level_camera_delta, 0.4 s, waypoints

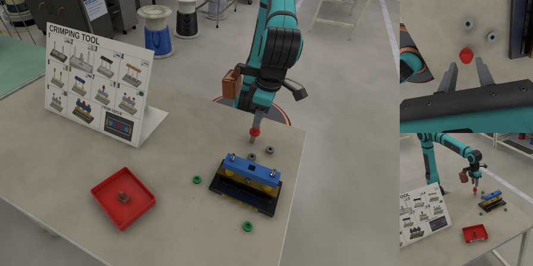R 189 459 497, 0 100 0, -43 0 -90, 36. Base. Camera 564, 2 73 69, 100 -3 0

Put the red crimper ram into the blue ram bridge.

R501535500 B500500500
